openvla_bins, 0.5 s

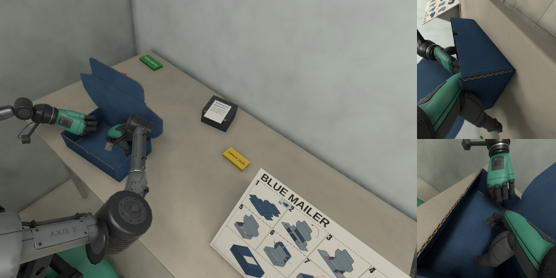R -325 39 907, -15 65 75, -79 -53 30, 77, tips 13 2 124, 21 93 125, 3 96 124, -13 95 122, -27 93 108. L -452 -47 947, 19 -7 98, -88 -46 14, 49, tips 16 10 123, 20 -54 126, 4 -55 126, -12 -56 122, -28 -57 109. Base. Camera 775, 13 -63 -76

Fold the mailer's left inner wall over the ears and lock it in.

128 128 128 128 128 128 209 128 128 128 128 128 128 128 128 128 128 128 128 128 128 128 132 124 120 123 138 129 125 128 128 128 128 128 128 128 129 127 128 128 128 128 128 128 128 128 128
